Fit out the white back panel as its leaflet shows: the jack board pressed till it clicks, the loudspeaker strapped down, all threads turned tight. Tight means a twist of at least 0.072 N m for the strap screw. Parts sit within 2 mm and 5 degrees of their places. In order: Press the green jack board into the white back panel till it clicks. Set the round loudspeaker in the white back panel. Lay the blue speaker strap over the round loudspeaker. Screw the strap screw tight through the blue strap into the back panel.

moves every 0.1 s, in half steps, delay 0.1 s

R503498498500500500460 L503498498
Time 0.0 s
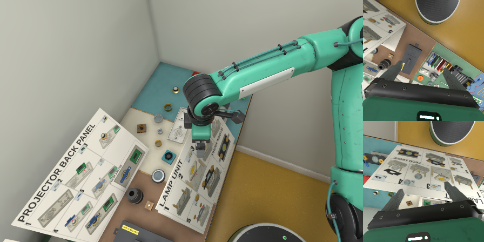C559 R506638320500600500498500400110e594579350 L478644225500600500498500400110e498609135

R506498501500502500460
R509498506500504500460
R527496522500512500460
R545496544500522500468
R564498562500532500500e569532516
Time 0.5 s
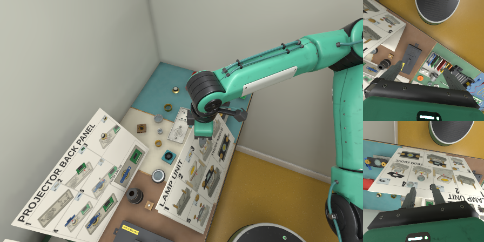C559 R509638323500600500492500400032e597581351 L478644225500600500498500400110e498609136

R578498577502538499500e585518504
R585496584502542499500e594504489
R589496588502544499500e594494479
R588496591502544499500e590484470
R590496593502546499500
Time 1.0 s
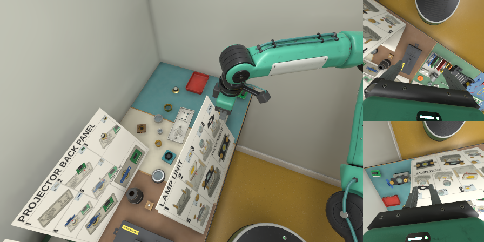C559 R529638344500600499458499409030e620586351 L478644225500600500498500400110e498609135

R590498593502546499500
R590498593502546499500
R592496593502546499500
R591496592502546499500
R585496586502542499500
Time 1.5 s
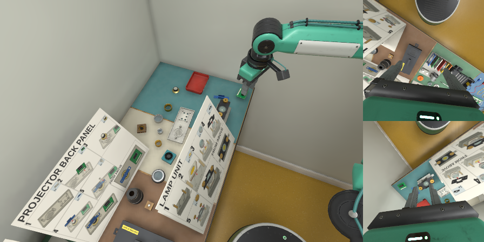C559 R552639369499600499425499434030e640582342 L478644225500600500498500400110e498609135

R574498575503536498500
R556504555503528498500
R534512532502516499500
R517512512502508499500
R507504502
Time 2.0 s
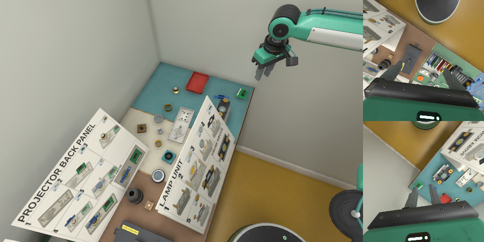C559 R566641384500600500411500454030e646581337 L478644225500600500498500400110e498609135

hold
hold
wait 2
R503496498
R505494496
hold
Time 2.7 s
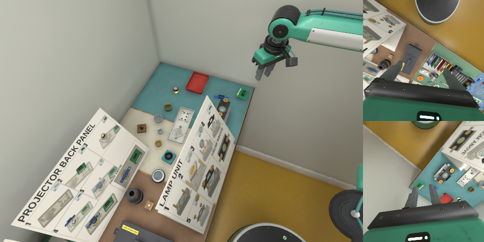C559 R566641384501600500411501455030e646581337 L478644225500600500498500400110e498609135

hold
hold
R502496499 L502496499
R502490499e497490502 L502490499e500492503
R503478498e497478502 L502478496e500480503
R502466496e497466502 L502466496e500468503
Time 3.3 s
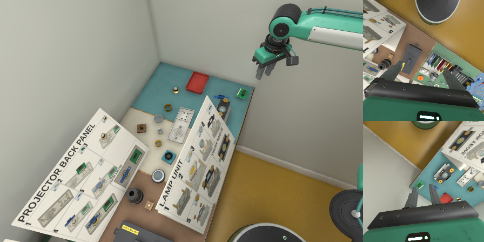C559 R566639384501600500411501455030e647580337 L478643225500600500498500400110e498609136

R502456496e497460502 L503456498e500460503
R503446498e497456502 L503448498e501452504
R503442498e496454501 L503442498e501450504
R502448499e497456502 L502448499e501454504
R502454499e495458504 L502454499e501458504
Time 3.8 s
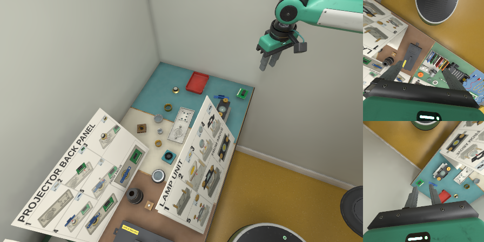C559 R567627384500600500411501455030e647569337 L478630225500600500498500400110e498598136

R502456499e497460502 L500456497e500460503
R502458496e497460502 L502458496e500460503
R502456496e497460502 L503456498e500458503
R503456498e497460502 L503458498e500460503
R503458498e497460502 L503460498e500462503
